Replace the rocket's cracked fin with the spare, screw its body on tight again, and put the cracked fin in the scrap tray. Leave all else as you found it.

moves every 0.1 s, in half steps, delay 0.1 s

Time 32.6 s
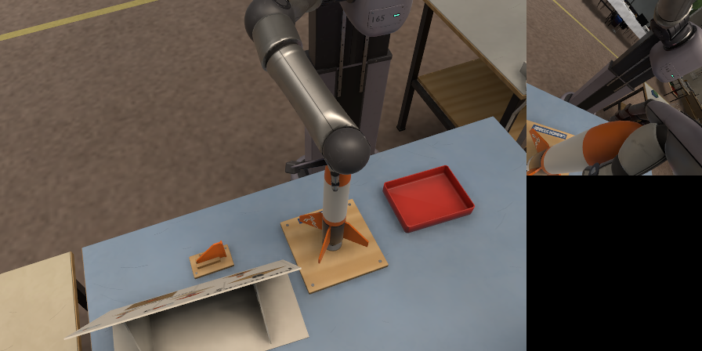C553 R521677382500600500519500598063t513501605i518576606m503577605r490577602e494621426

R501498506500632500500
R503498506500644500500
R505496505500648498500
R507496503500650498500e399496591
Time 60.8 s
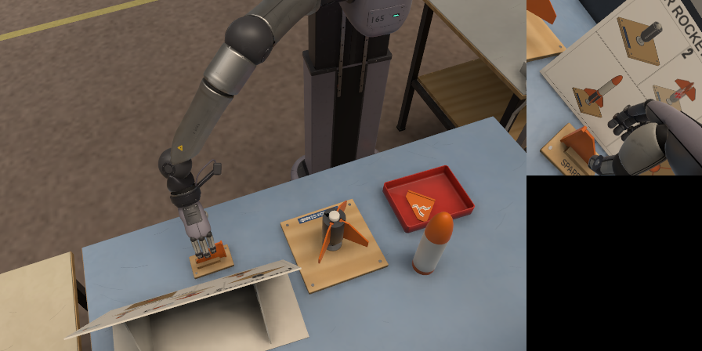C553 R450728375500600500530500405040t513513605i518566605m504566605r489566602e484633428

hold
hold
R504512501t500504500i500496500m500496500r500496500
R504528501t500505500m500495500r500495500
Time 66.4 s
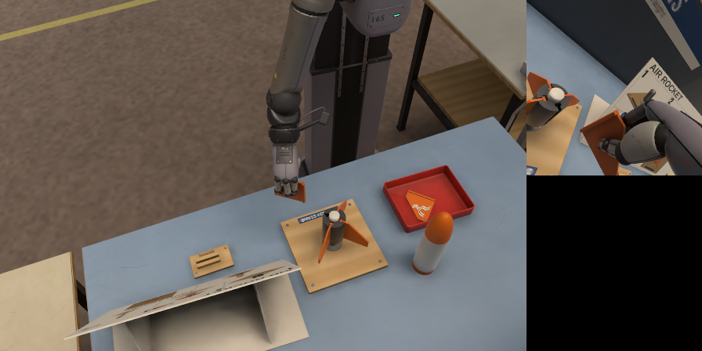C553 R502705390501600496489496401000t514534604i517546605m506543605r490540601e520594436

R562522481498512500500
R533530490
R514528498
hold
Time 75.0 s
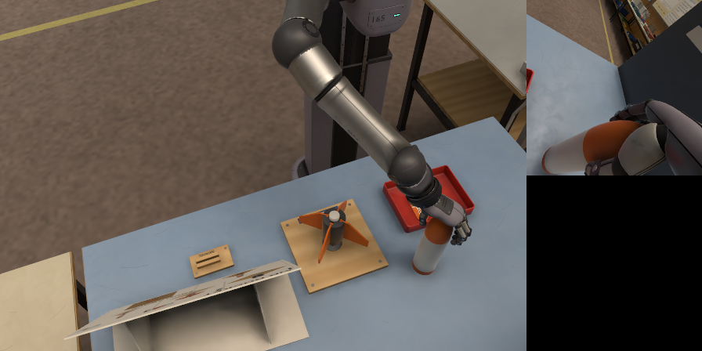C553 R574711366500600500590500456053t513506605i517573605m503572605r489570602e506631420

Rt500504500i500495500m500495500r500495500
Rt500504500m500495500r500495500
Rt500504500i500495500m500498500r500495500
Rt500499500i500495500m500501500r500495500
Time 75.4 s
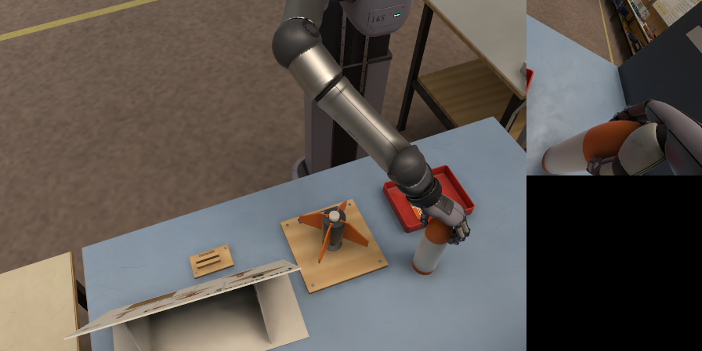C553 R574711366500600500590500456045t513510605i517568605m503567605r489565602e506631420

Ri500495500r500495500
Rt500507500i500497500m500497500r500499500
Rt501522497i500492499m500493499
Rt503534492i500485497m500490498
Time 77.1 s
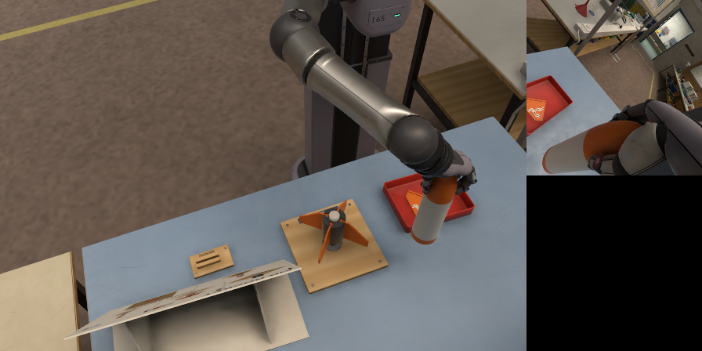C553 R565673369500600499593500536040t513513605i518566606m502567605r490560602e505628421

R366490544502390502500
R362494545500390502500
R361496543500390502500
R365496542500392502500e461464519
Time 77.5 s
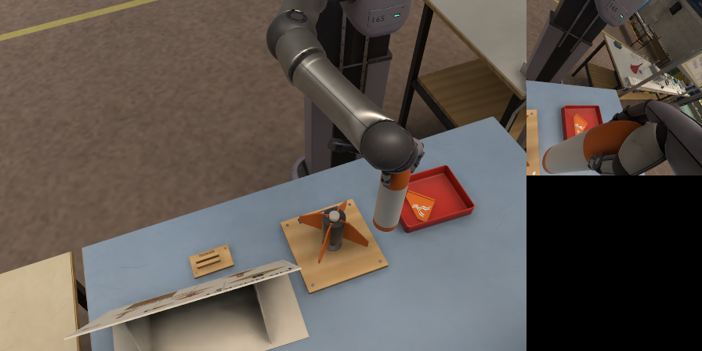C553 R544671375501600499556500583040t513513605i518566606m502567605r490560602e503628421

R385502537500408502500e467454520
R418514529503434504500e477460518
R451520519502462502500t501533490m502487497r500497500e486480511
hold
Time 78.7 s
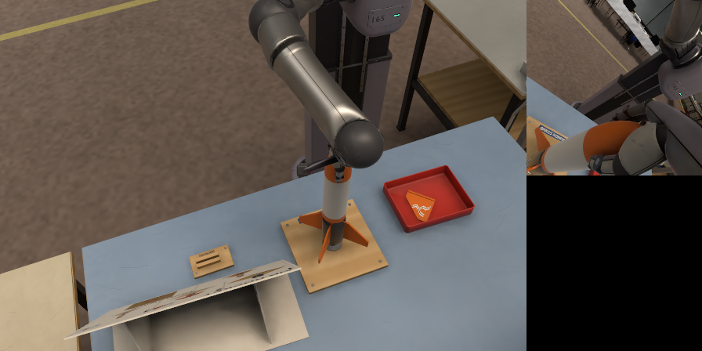C553 R521674382500600500497500600041t513513605i518565606m504567606r490560602e496621425

R503508504
R503508504
R500506502
R500504502
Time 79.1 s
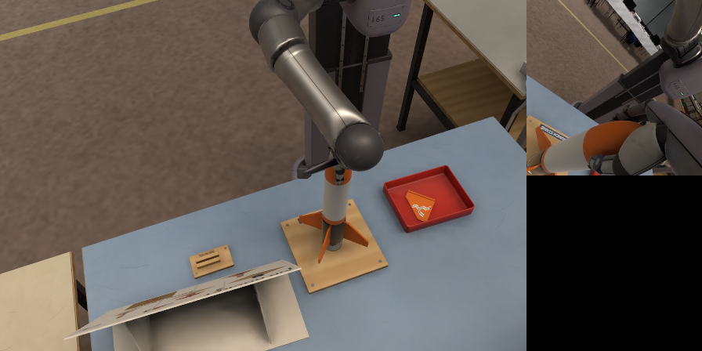C553 R521675382500600500497500600041t513513605i518565606m504567606r490560602e496622425

R500504502
R501502504500506500500
R501500504500528500500r500496499
R499502504500558500500
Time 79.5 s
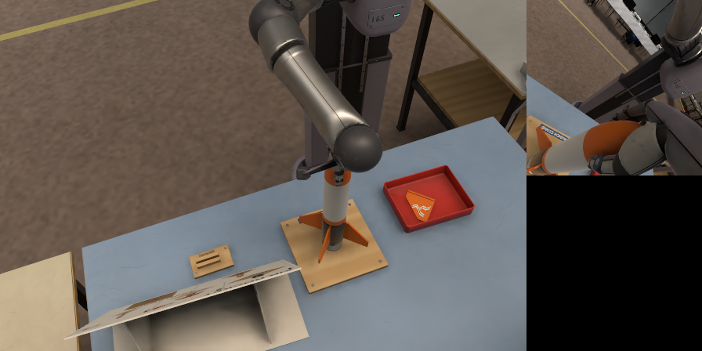C553 R521676382500600500499500600041t513513605i518565606m504567606r489560602e496622424

R499502504498594500500
R499502506498620500500
R501500506500638500500
R501500506502644500500e394502568
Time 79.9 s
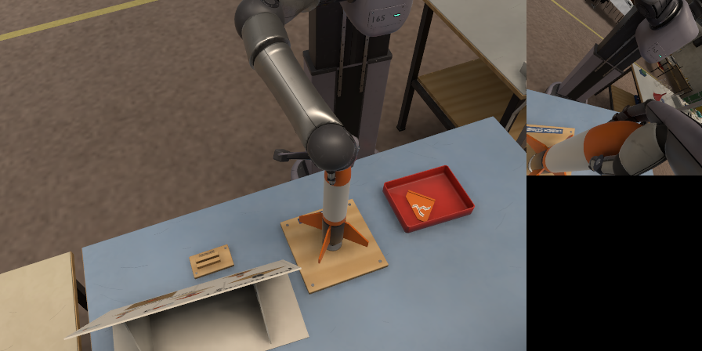C553 R521676382500600499547501588041t512513605i518565606m504567606r489560602e489622427

R501500506502648500500
R503500506500648498500
R503500506500648498500
R503500504500648498500
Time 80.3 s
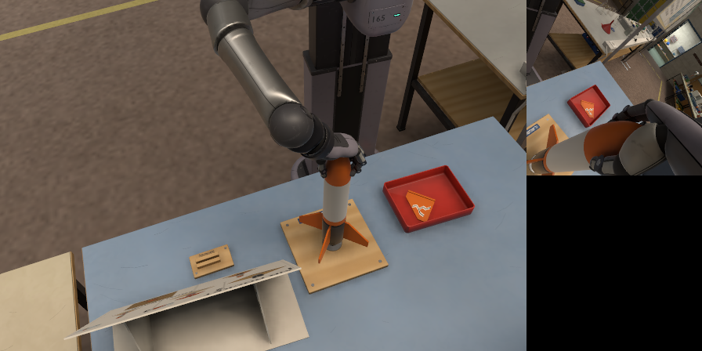C553 R522676383499600500597501526041t511513605i518565606m504567606r489560602e473622439

R503500504500642498500
R505500503500636498500t505533490m500486496
R505500503498624498500
R502500502498614498500
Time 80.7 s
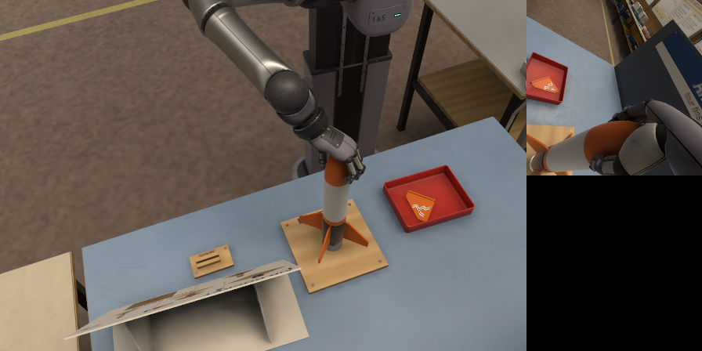C553 R522676383499600500586501450041t512513605i518566606m504567606r489560602e462620453

R503500504498606498500
R503500504500602498500e575376509
R503500504500600498500
R503500504500600500500
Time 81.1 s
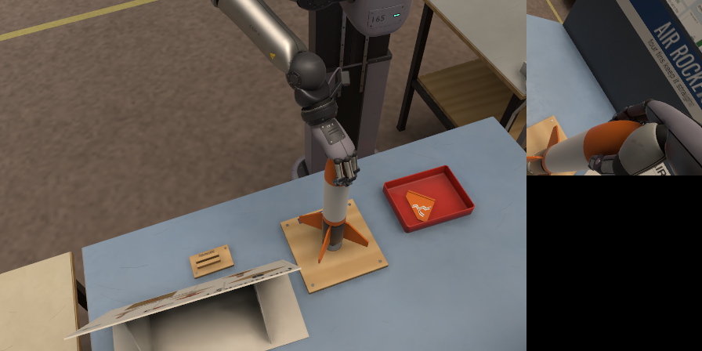C553 R523676382500600500543500410041t513513605i518565606m504567605r489560602e467606457

R503500504500610500500
R502500502500626500500
R500500502498638500500
R500500500498644502500
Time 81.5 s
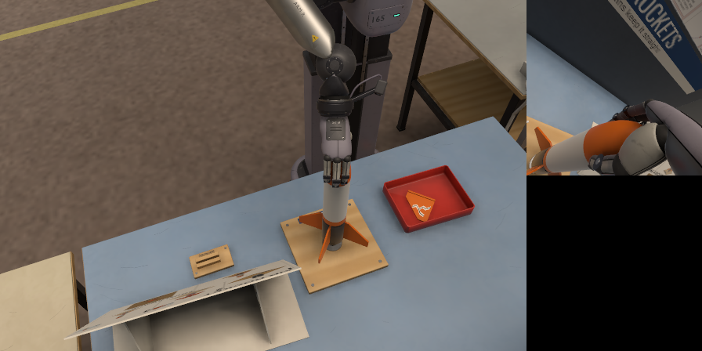C553 R523676382501600501482501402041t513513605i518566606m504567605r489559602e484591454

R500500500498646502500
R500500500500648502500e611510439
R500500502500648502500
R500500502500646502500e578540437
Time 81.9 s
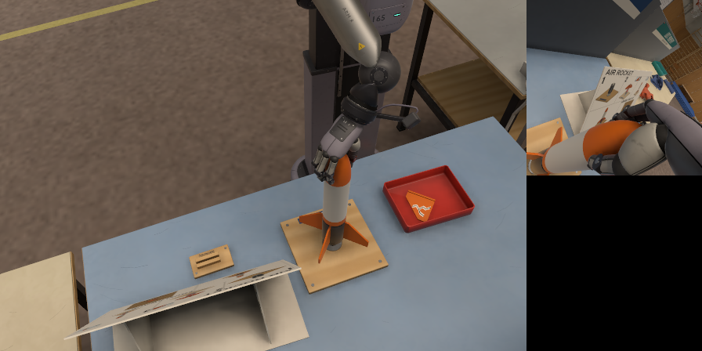C553 R522677381501600500416500446040t514513605i518565606m504566605r489559602e503588445

R500500502500644500500
R498500502500644500500
R498500502500630500500e532556450
R500500502502610500500
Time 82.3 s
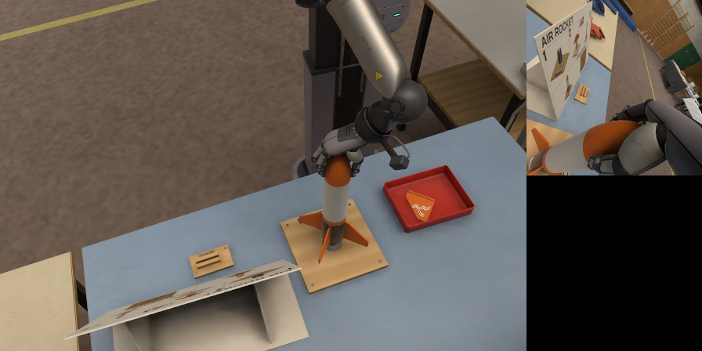C553 R522677381500600500403500525040t514513605i518565606m504566605r489559602e515595436

R500500502500574500500
R500498502500540500500
Rt501533489
hold
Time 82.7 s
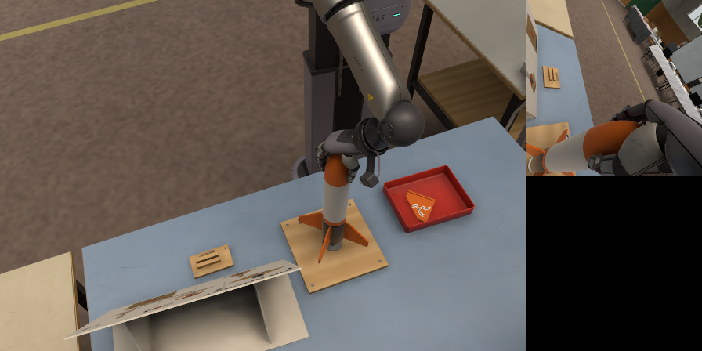C553 R521677381500600500422500562040t514513605i518565606m504567605r489559602e517601430

R502498502
hold
Rt500521496i499487498m500492499r501498500
Rt500504500i500498500m500499500r500499500
Rt500499500i500501500m500501500r500501500
R502500502t500498500i500502500m500502500r500503500
Rt500497500i500503500m500503500r500504500
Rt500493500i500506500m500506500r500509500
Rt500489499i500512499m500512499r500513500
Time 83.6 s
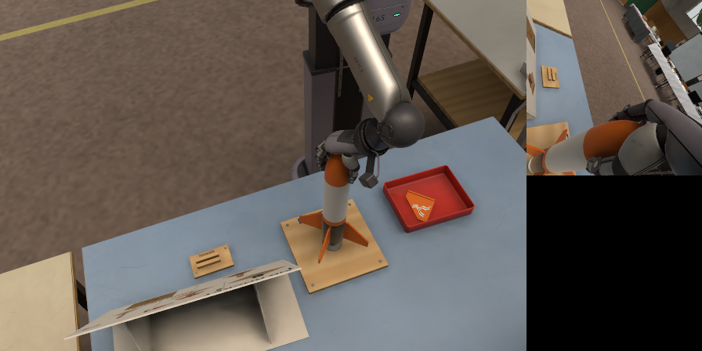C553 R521677381500600500422500562047t513509605i518569606m503570606r489562602e517601430

Rt499493500i500508500m500508500r500513500
Ri500504500m500503500
Rt499500500
R503498504500494500500t500501500m500498500
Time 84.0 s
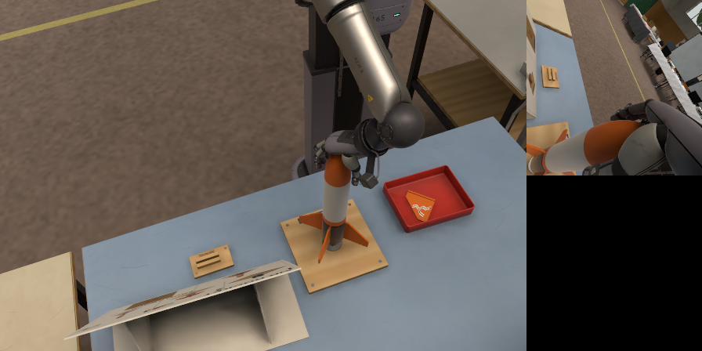C553 R521677381500600500422500562064t513501605i518578606m503578605r489576602e517601430

R503498504500480500500i499499500
R503498506500452500500
R503498506500414500500e485462531
R503498504500382500500
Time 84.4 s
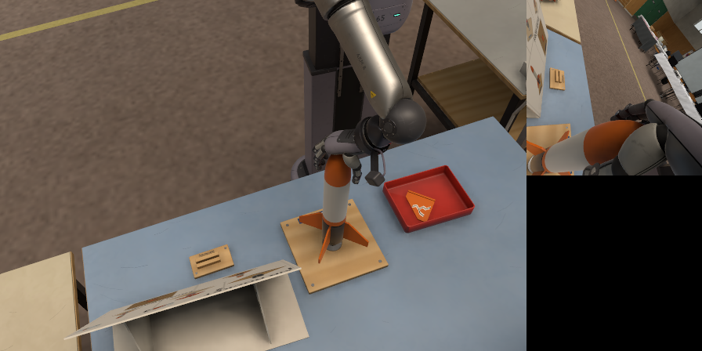C553 R522677381500600500413500550062t513501605i517577606m503577605r489577602e517600431

R505496503500362500500e459446552
R505496503500354500500
R507496505500352500500e427456560
R505498505498352500500
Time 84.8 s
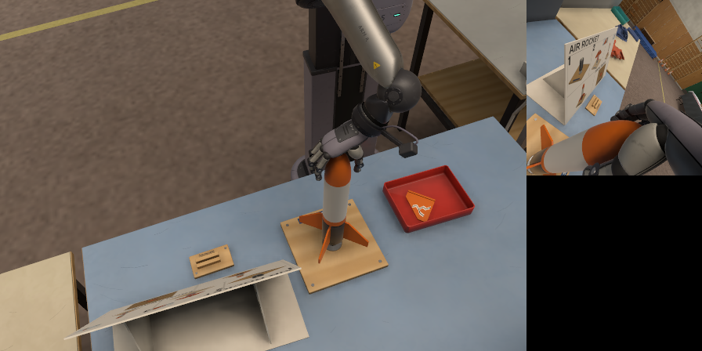C553 R522677381500600500403500477062t513501605i517577606m503577605r489577602e512592439

R505498505498352500500e395484560
R505498505500352500500
R505498505500352500500
R505498505500358500500
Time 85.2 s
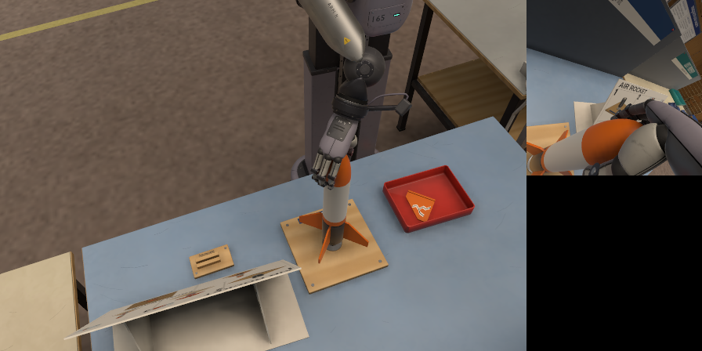C553 R522677382500600501451501413062t513501605i517577606m503577605r489577602e497588448

R503500506498372500500e396542541
R503498504498388500500
R502498502498398498500e400580518
R500498500498404500500
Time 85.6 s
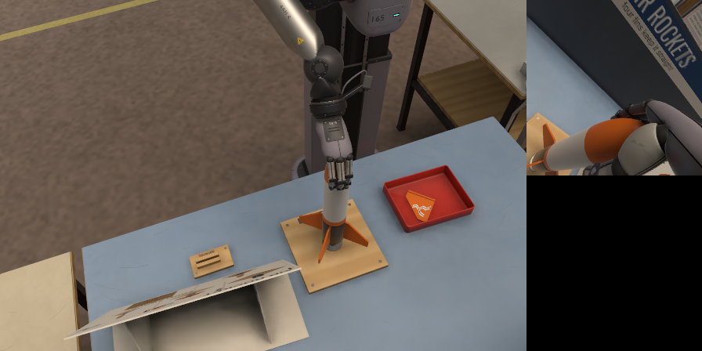C553 R522677383500600501520501402062t513501605i517577606m503577605r489577602e480593456

R500498500498404498500
R498500502498402500500
R498500502500392500500
R498498502500384500500
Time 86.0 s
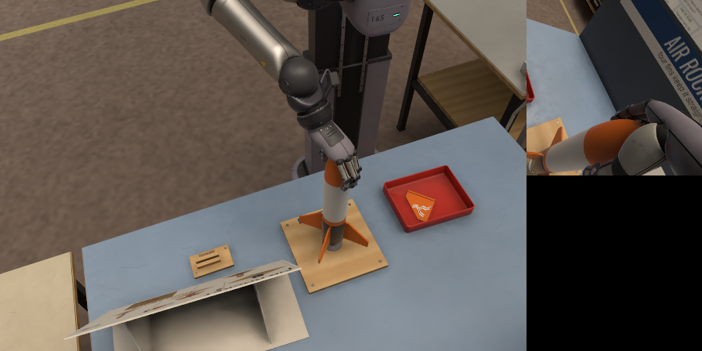C553 R522677383500600500567500426062t513502605i517577606m503577605r489577602e465610456

R498498502500372500500
R500498502498362498500
R502498502498354498500
R504498501499350496500
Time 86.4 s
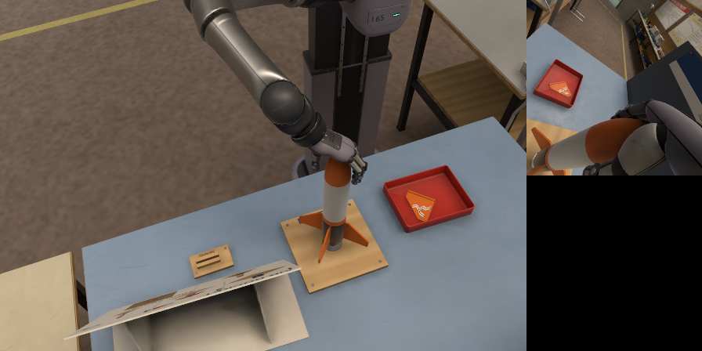C553 R521677383499600501599501488062t513501605i517577606m503577605r489577602e465620449

R504498501500350498500
R502498502502350498500
R502498500500350500500e604514422
R502498500500350500500
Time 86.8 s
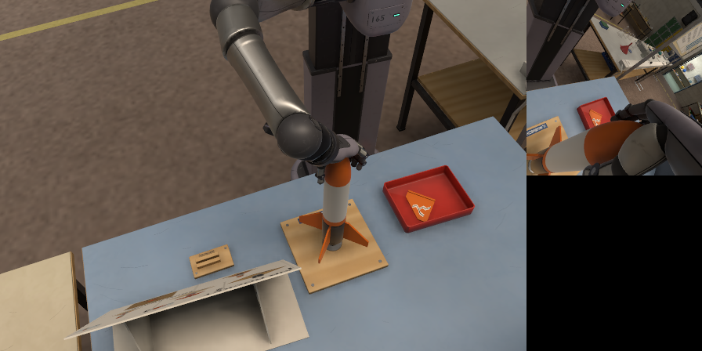C553 R521677383500600500575500566062t513501605i517577606m503577605r489577602e478621435

R502498500500364500500
R500498500500382502500
R500498502500418502500
hold
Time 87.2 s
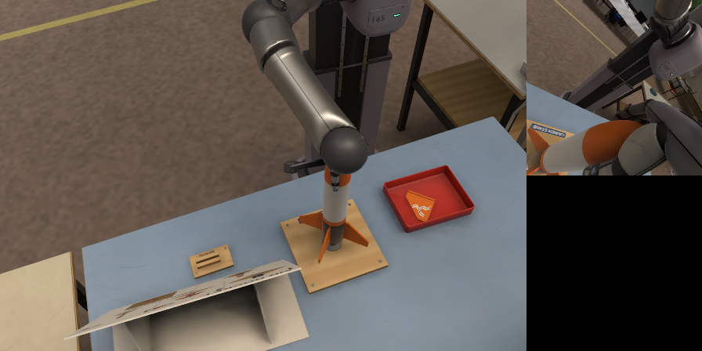C553 R521677382501600500511500599062t513501605i517577606m503577605r489577602e493623426

R500498502500482502500
hold
hold
hold
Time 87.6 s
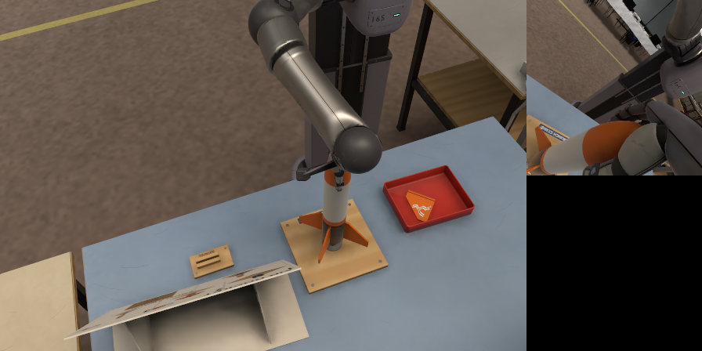C553 R521677382500600501498499600062t513501605i517577606m503577605r489577602e496622425

Rt500505500i500496500m500495500r500495500
hold
Rt500505500m500495500
Rt500505500i500496500m500495500r500495500
Rt500504500m500495500r500495500
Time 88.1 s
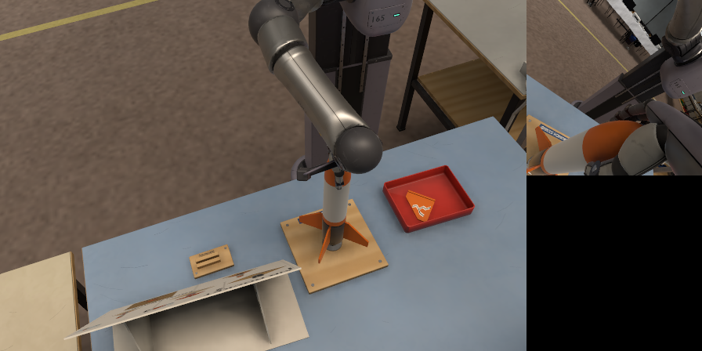C553 R521677382500600501498499600054t513506605i517573606m503572605r489572602e496622424

Rt500504500i501496500m500495500r500495500
Rt499500500i501496500m500495500r500495500
Rt500499500i500496500m500499500r500495500
Ri500495500r500495500
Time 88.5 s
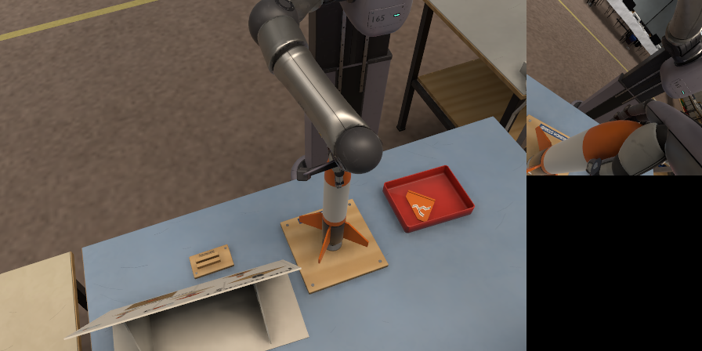C553 R521677382500600501498499600047t513509605i518569606m503568606r489567602e496622424

Ri500495500r500495500
Rt500502500i500499500m500499500r500498500
Rt501515499i500492499m500495499
Rt502527495i499486497m500491498
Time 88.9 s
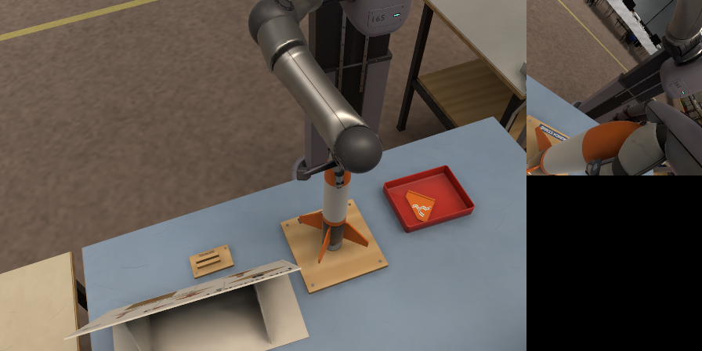C553 R521677382500600501498499600045t513509605i518566606m503567606r489561602e496622425

Rt502533491i499481495m500489497
R500498502498508500500t502532492
R501498504498532500500t503533491i499478495m501487497r500497500
R501498506498564500500t503532491
R501498506500598500500
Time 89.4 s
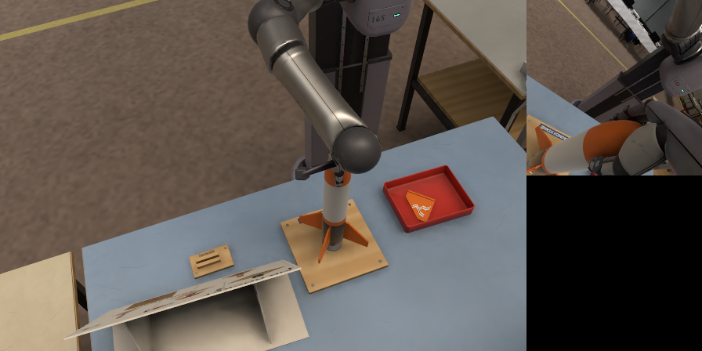C553 R521677382500600500503500600042t512511604i518566605m503566605r489561602e495622425

R503498506500624500500t504533491
R503498504500640500500r501495499
R503498504500646500500e396500567
R503498504500648498500
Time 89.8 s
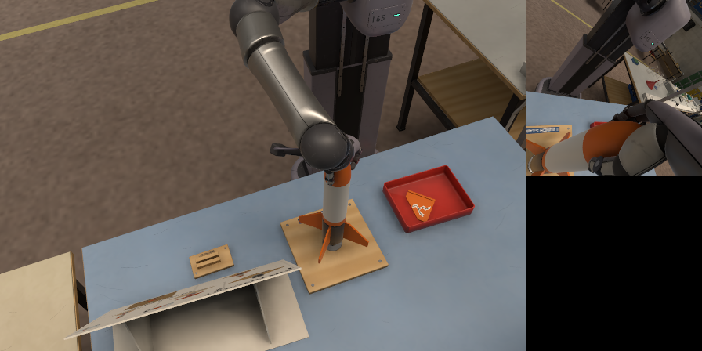C553 R521677382499600499559501581042t512511605i517565605m503566605r489559602e485621430

R503498504500648498500r500499499
R503498504500648498500
R503498504500646498500
R502498502500640498500r501496499
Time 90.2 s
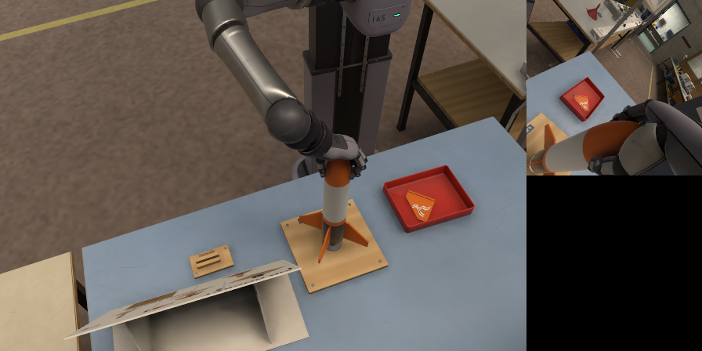C553 R522677383499600500599501511042t512511605i517566606m503566605r489559602e469621443

R502498502498632498500e465474567
R502498502498622498500e497440549
R505500503498614498500
R503498504498606498500
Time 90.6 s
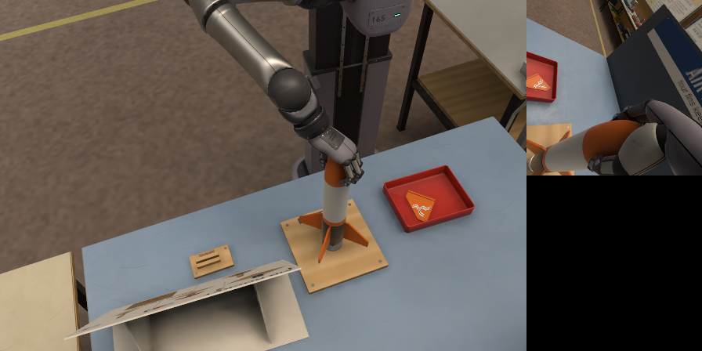C553 R522677382499600501580501440042t513511605i517566606m503566606r490558602e462617454

R503498504498600500500
R500498502500596500500e640358501
R501498504500596500500
R500498502500608500500
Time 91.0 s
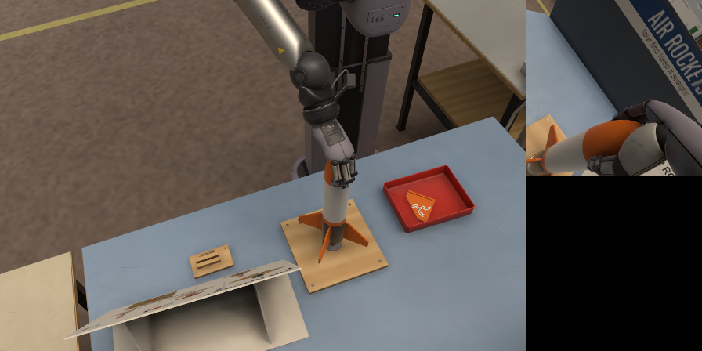C553 R523677382500600500534500406042t513511605i517566606m503566606r490558602e478595456

R500500502500624502500
R500498502498638502500
R500498502498644502500e620490454
R500500502498646502500
